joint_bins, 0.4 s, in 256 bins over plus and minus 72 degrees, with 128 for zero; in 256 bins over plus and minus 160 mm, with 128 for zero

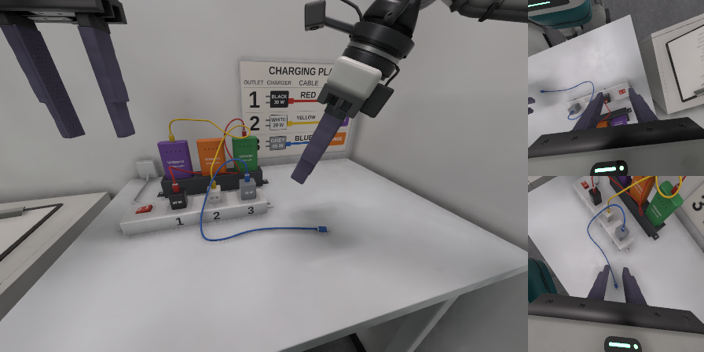R joints 138 36 -102 92 -50 84 0, 445 -92 132, 20 32 -93, 85 -53 0, 31. L joints 151 25 -119 64 -42 115 36, 420 210 215, 0 0 -100, 0 100 0, 59. Torso joints 112. Base. Head -3 26. Camera 162 -5 262, 90 -5 -44, -5 -100 0

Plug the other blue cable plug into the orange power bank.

121 115 124 119 124 152 102 61 128 128 128 128 128 128 128 118 128 128 128 128 128 128
